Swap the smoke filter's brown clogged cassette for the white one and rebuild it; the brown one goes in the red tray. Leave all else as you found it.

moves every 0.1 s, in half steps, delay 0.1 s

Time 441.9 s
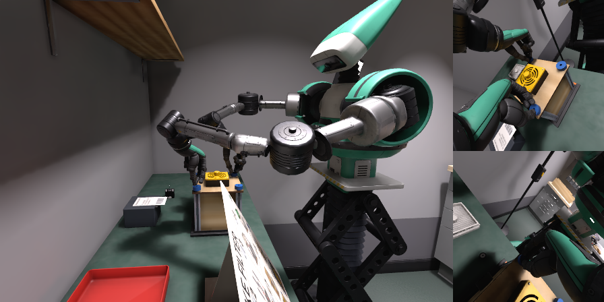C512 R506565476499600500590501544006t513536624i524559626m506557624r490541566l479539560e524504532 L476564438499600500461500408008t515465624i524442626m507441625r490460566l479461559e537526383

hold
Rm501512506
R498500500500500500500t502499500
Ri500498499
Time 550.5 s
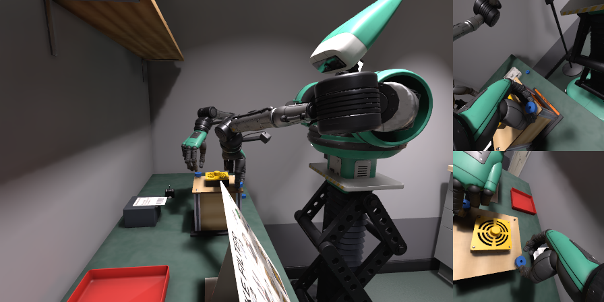C512 R471560472500600500453500412028t515524624i524568625m506568626r490540566l479539560e537525555 L511567442500600500482500402020t514471625i523436625m506437625r490457556l478458551e552502353

R500502500500506500500t500511500i500495500m500494500
R500502500500506500500t500505500i499494500m500494500
R500502500500510500500t500502500i499499500m500497500
R502502502500512500500t500503499i499496499m500497499r500500499
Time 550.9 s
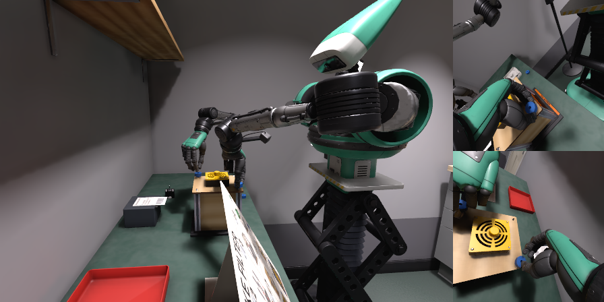C512 R471561472500600500449500414012t515533624i523560626m506560626r490540566l479539560e537525555 L511567442500600500482500402020t514471625i523436625m506437625r490457556l478458551e552502353

R502502502500512500500t500501500i500498500r499500500
R500502500500510502500t500503499i500498499m500497499
R500502500500510502500t501508497i500496498m500495498r500501498l500500498
R500502500500508500500t500500501i501500500m500500501r501500500l500501500
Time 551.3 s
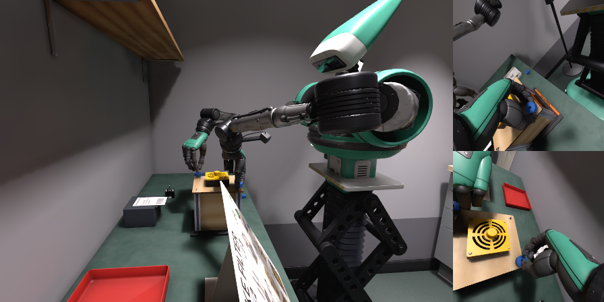C512 R471561473500600500442500419004t515537623i523556624m506557624r490540566l479539559e538525556 L511567442500600500482500402020t514471625i523436625m506437625r490457556l478458551e552502353

R500500500500506500500t500502500i500499500m499500500l501500500
R500502500500504500500t500506498i499497500m500498499r500500498l500500498
R500510500t500498501i500501501m500501501r499500501l500500501
R502518500l500500501
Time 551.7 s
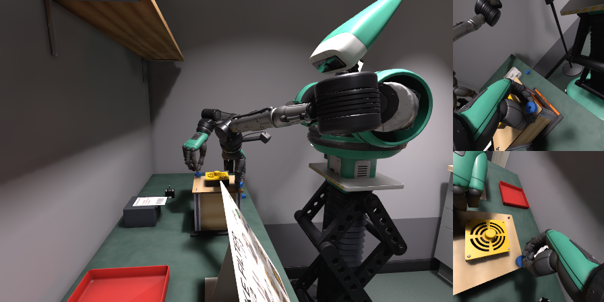C512 R471562473500600500439500420000t515541623i523555625m506556624r490540564l479539558e538525556 L511567442500600500482500402020t514471625i523436625m506437625r490457556l478458551e552502353

R502520500r500500502
R502520500
Rt500497500i500501500 Lt500489497i500506499
Rt500496500m501502500
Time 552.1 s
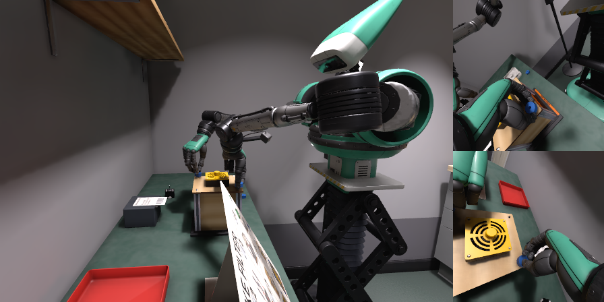C512 R471563472499600500439499420005t515538624i524558626m506557625r490540566l479539560e539526556 L512567442500600500482500402020t514471624i524436625m506437625r490457556l478458551e552502353

R500520502500500498500t500495501
hold
R502516502t500495502m500503501
R502502502
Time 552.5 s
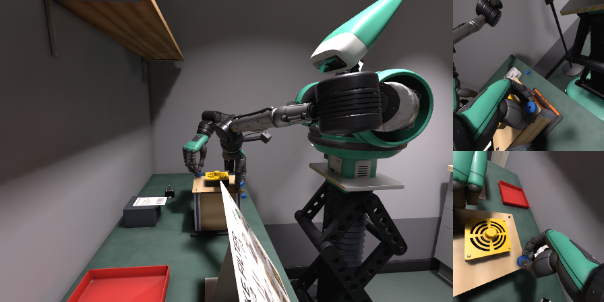C512 R471563472499600500439499421005t515538623i524558626m507558625r490540566l479539560e539526556 L512567442500600500482500402020t514471624i524436626m506437626r490457556l478458551e552502353

R500488500t500494502
R500486500t501494502m500501501
R500490500t500499500m500499500
Rt500502499
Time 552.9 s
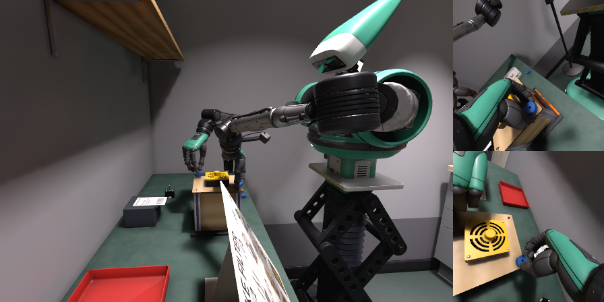C512 R471562472500600500439500420012t515532625i524558626m507560626r490540566l479539560e538525556 L511567442500600500482500402020t514471624i524436626m506437626r490457556l478458551e552502353

Rt500503499
Rm500499500
Lt502490497
hold
hold
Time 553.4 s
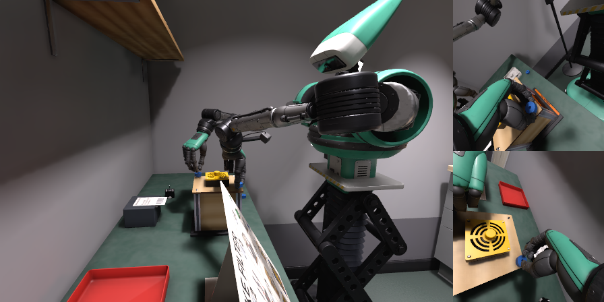C512 R471561472500600500439500420009t515535624i524558626m507558625r490540566l479539560e538525556 L511567442500600500482500402020t514471624i524436626m506437626r490457556l478458551e552502353

R502502500
R502516500
R500528500500494500500
R500522500500458498500
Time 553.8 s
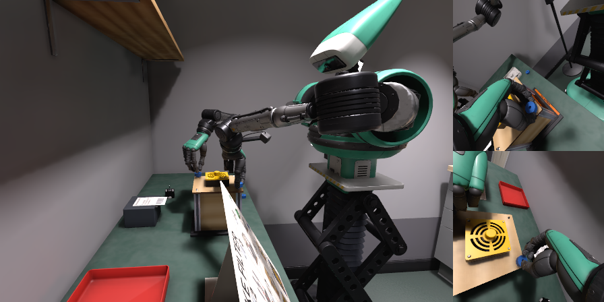C512 R471563472500600499440499420009t515534625i524558626m506558625r490540566l479539560e539526556 L511567442500600500482500402020t514471624i524436626m506437626r490457556l478458551e552502353

R502520502500420498500
R498518502500396498500t499500500
R496518502498386498500m500502501 Lt502490498i498507498
R496516500498382496500t496498501m500503501
